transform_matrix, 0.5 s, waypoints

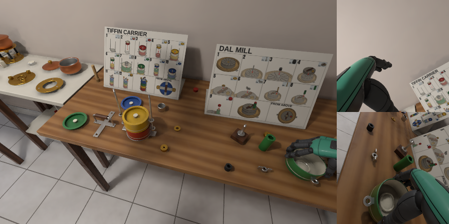R 357 -461 39, 5 -4 -100, 65 76 0, 96, tips 15 -8 124, 21 104 125, 4 103 126, -13 100 121, -28 98 106. L 576 296 527, 56 -10 -82, -81 15 -57, 96, tips 15 19 119, 21 -109 123, 4 -113 122, -12 -113 118, -28 -111 97. Base. Head 0 42. Camera 112 0 541, 70 0 -72, 0 -100 0
right matrix: -0.762 0.646 0.049 0.357 0.645 0.763 -0.041 -0.461 -0.064 0.001 -0.998 0.039; gripper: 0.096; thumb: 0.015 -0.008 0.124; index: 0.021 0.104 0.125; middle: 0.004 0.103 0.126; ring: -0.013 0.100 0.121; little: -0.028 0.098 0.106
left matrix: -0.176 -0.806 0.565 0.576 -0.984 0.147 -0.097 0.296 -0.005 -0.573 -0.820 0.527; gripper: 0.096; thumb: 0.015 0.019 0.119; index: 0.021 -0.109 0.123; middle: 0.004 -0.113 0.122; ring: -0.012 -0.113 0.118; little: -0.028 -0.111 0.097
base: 0.000 0.000 0.000
head: 0.000 0.734

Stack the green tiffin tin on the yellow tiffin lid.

right matrix: -0.762 0.646 0.048 0.357 0.645 0.763 -0.040 -0.460 -0.062 0.001 -0.998 0.047; gripper: 0.080; thumb: 0.015 0.009 0.127; index: 0.021 0.095 0.128; middle: 0.004 0.097 0.126; ring: -0.012 0.095 0.122; little: -0.028 0.099 0.106
left matrix: -0.176 -0.807 0.564 0.577 -0.984 0.147 -0.097 0.296 -0.005 -0.572 -0.820 0.527; index: 0.021 -0.113 0.121; little: -0.028 -0.112 0.097
